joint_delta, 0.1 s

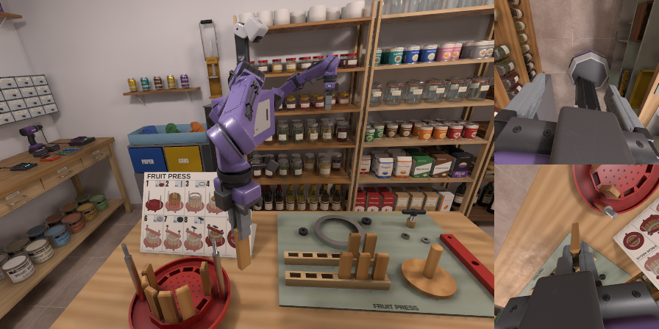R joints 132 21 -61 68 60 -87 64, 408 -671 290, 0 0 -100, -95 30 0, 13. L joints 159 75 49 121 -15 -132 104, 375 321 381, 0 0 -100, 22 -97 0, 94. Torso joints 836. Base. Camera 642 -1009 625, -48 78 -40, 87 49 -7

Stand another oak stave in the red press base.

R539554466485470492377487 L501501500500500499501500 B500500500
